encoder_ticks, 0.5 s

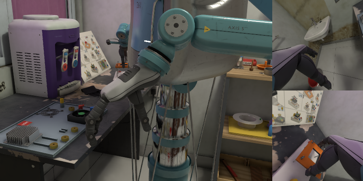R joints -48 8 58 106 10 -70 73, -68 -630 830, -6 2 -100, -44 -90 1, 87, tips 15 -5 124, 21 97 125, 4 98 125. L joints -21 55 3 134 28 -64 38, 350 340 921, 0 0 -100, -100 0 0, 96, tips 15 12 123, 21 -106 124, 4 -106 125. Torso joints 381. Base. Camera 533 788 1163, -41 -86 -31, -90 43 2
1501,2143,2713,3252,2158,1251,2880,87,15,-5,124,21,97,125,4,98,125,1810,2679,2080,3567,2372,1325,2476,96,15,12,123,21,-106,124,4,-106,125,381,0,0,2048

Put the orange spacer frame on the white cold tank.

1515,2142,2702,3226,2142,1271,2883,72,16,14,126,21,84,126,4,93,125,1810,2679,2080,3567,2372,1325,2476,96,15,12,123,21,-106,124,4,-106,125,381,0,0,2048
